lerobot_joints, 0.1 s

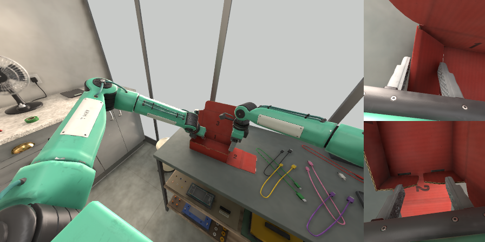R joints 96 12 -102 73 100 -78 -31, 672 0 75, 1 6 -100, 100 1 1, 67. L joints 106 39 -123 103 61 -48 76, 691 194 48, 56 -8 -83, -8 -100 4, 46. Torso joints 558. Base. Camera 132 40 547, 74 36 -56, 44 -90 0
{"right_j1.pos": 96.0, "right_j2.pos": 12.5, "right_j3.pos": -101.8, "right_j4.pos": 73.0, "right_j5.pos": 99.8, "right_j6.pos": -78.5, "right_j7.pos": -31.5, "right_grip.pos": 61, "left_j1.pos": 106.0, "left_j2.pos": 38.7, "left_j3.pos": -123.4, "left_j4.pos": 103.1, "left_j5.pos": 61.4, "left_j6.pos": -47.9, "left_j7.pos": 75.8, "left_grip.pos": 42, "t1.pos": 557.9, "forward.pos": 0.0, "left.pos": 0.0, "turn_left.pos": 0.0}

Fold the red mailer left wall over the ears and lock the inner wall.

{"right_j1.pos": 95.3, "right_j2.pos": 12.1, "right_j3.pos": -102.2, "right_j4.pos": 72.1, "right_j5.pos": 100.0, "right_j6.pos": -78.7, "right_j7.pos": -32.0, "right_grip.pos": 62, "left_j1.pos": 104.5, "left_j2.pos": 37.0, "left_j3.pos": -124.4, "left_j4.pos": 102.4, "left_j5.pos": 57.0, "left_j6.pos": -49.4, "left_j7.pos": 80.0, "left_grip.pos": 31, "t1.pos": 555.7, "forward.pos": 0.0, "left.pos": 0.0, "turn_left.pos": 0.0}
